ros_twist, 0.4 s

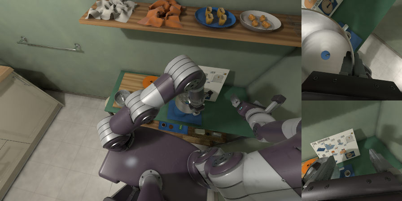R 403 -326 449, 87 -5 -50, -7 -100 -2, 94. L 408 -172 239, 22 -31 -93, -82 -58 0, 9. Base. Camera 5 19 927, 46 16 -87, 32 -95 0

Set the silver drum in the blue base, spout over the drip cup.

right_twist: {linear: {x: 0.000, y: 0.001, z: 0.000}, angular: {x: 0.00, y: 0.00, z: 0.00}}
right_gripper: {position: 0.094}
left_twist: {linear: {x: -0.005, y: 0.005, z: -0.023}, angular: {x: 0.00, y: 0.00, z: 0.00}}
left_gripper: {position: 0.000}
cmd_vel: {linear: {x: 0.000, y: 0.000}, angular: {z: 0.000}}
